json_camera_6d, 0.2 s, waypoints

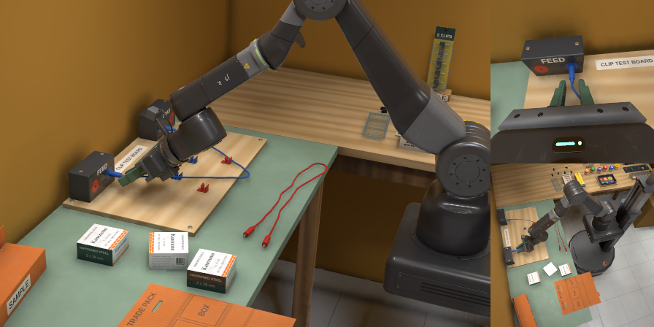R -254 29 1740, -76 42 49, 32 -41 85, 24. Base. Camera 1662, 5 -89 -45
{"arm": {"position": [-0.254, 0.029, 1.740], "rotation": [-0.562, -0.807, -0.178, 0.323, -0.413, 0.851], "gripper": 0.024}, "base": [0.000, 0.000, 0.000]}

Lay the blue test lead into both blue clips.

{"arm": {"position": [-0.243, 0.021, 1.731], "rotation": [-0.562, -0.807, -0.178, 0.323, -0.413, 0.851], "gripper": 0.024}, "base": [0.000, 0.000, 0.000]}
